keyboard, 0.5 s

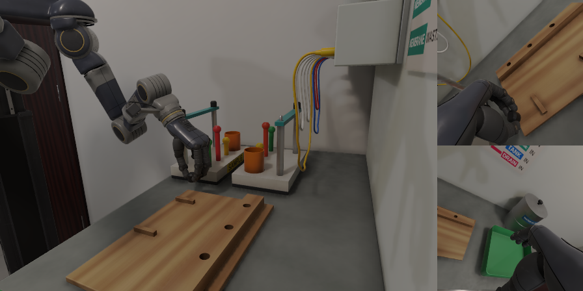R -322 -27 362, 0 100 0, 71 0 -71, 96, tips 15 -12 123, 21 106 124, 4 106 125, -13 107 122, -28 104 102. L -76 252 654, 0 100 1, -85 0 53, 14, tips 15 -32 124, 23 -61 125, 6 -61 125, -9 -40 61, -21 -40 55. Base. Camera 312, -1 27 96, 100 4 0

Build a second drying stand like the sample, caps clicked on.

L> d71 r81 w31 q3 x14 ring 0 -1 -4 little 0 -1 -3
